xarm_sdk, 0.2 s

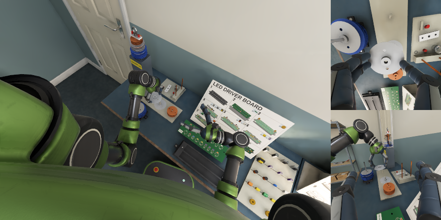R 418 -12 221, 53 85 0, 85 -53 0, 126, tips 0 -75 146, 12 74 147, -12 74 147. L 510 238 132, 1 0 -100, 85 -52 1, 63, tips 0 39 145, 12 -41 147, -12 -41 147. Camera 93 21 848, 43 15 -89, 33 -94 0
right.set_servo_cartesian([417.8, -12.0, 220.8, -2.7, -90.0, -119.3])
right.set_gripper_position(850)
right.move_thumb(0.0, -74.9, 145.6)
right.move_index(11.5, 73.7, 146.7)
right.move_middle(-11.5, 73.7, 146.7)
left.set_servo_cartesian([510.1, 238.0, 132.4, 179.6, -0.1, 58.6])
left.set_gripper_position(427)
left.move_thumb(0.0, 39.4, 145.3)
left.move_index(11.5, -41.4, 146.6)
left.move_middle(-11.5, -40.7, 147.0)

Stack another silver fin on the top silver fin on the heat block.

right.set_servo_cartesian([417.6, -11.7, 220.9, 2.1, -90.0, -124.1])
right.move_thumb(0.0, -74.8, 145.6)
right.move_index(11.5, 73.6, 146.8)
right.move_middle(-11.5, 73.6, 146.8)
left.set_servo_cartesian([469.5, 281.7, 176.6, 180.0, 0.0, 58.6])
left.set_gripper_position(326)
left.move_thumb(0.0, 32.7, 144.5)
left.move_index(11.5, -35.3, 146.4)
left.move_middle(-11.5, -35.5, 146.6)
